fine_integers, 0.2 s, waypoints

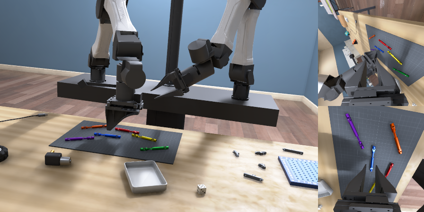R 418 -92 41, 0 0 -100, -100 -10 0, 26. L 298 17 132, 41 -78 -48, 1 53 -85, 26. Camera 1239 240 361, -94 -21 -27, -24 97 7
41772,-9174,4084,23271,-21089,-24,2601,29832,1749,13193,-2720,24107,-13375,2647

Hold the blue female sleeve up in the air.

41768,-9144,4053,23271,-21089,-24,2601,29832,1748,13195,-2737,24113,-13358,2645
